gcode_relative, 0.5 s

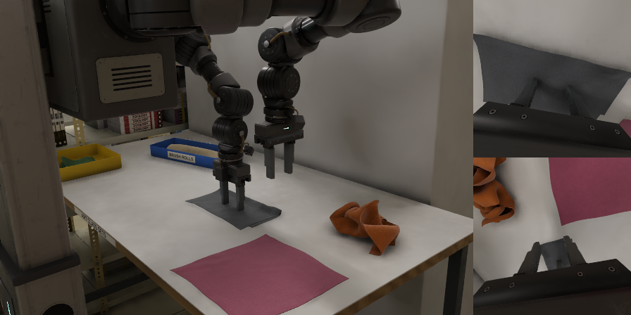R 418 -125 162, 0 0 -100, -100 2 0, 45. L 429 82 14, -1 0 -100, 4 -100 0, 55. Base. Camera -288 -893 514, 58 76 -29, 79 -61 -4

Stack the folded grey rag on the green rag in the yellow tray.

T2 G91 G1 X-0.1 Y-0.1 Z-0.4 A-0.1 B-0.1 C0.0 S48.5
